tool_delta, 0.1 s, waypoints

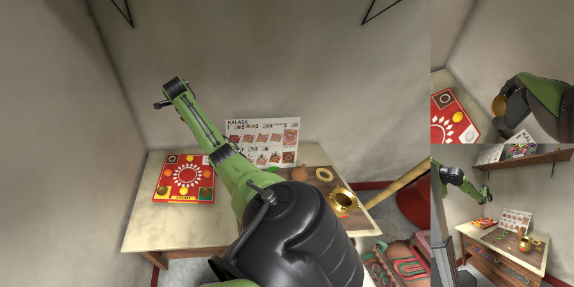R -134 459 629, 20 98 7, -26 -1 96, 46, tips 15 16 125, 24 75 125, 7 78 125, -10 43 56. Base. Head -50 45. Camera 1580, 0 71 71, 100 0 0

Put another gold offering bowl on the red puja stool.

R504500517500500500486t501511499i499494499m500494498r500500500 B500500500 E501500
